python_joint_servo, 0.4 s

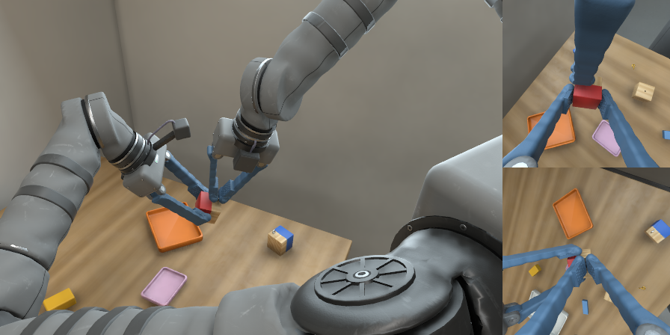R joints 129 -6 -128 104 112 -44 139, 485 121 191, 34 18 -92, -37 -88 -31, 1. L joints 57 48 -52 99 -109 104 -113, 497 154 167, -15 -60 -79, -84 50 -22, 38. Camera -35 401 672, 68 -45 -58, -54 -84 3
right.servo_j([2.251, -0.106, -2.234, 1.814, 1.949, -0.765, 2.425])
right.gripper.move(0.001)
left.servo_j([0.993, 0.830, -0.901, 1.726, -1.906, 1.818, -1.970])
left.gripper.move(0.038)

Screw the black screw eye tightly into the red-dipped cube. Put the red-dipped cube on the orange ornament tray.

right.servo_j([2.249, -0.105, -2.232, 1.814, 1.950, -0.766, 2.417])
right.gripper.move(0.016)
left.servo_j([0.993, 0.829, -0.900, 1.726, -1.906, 1.817, -1.966])
left.gripper.move(0.000)
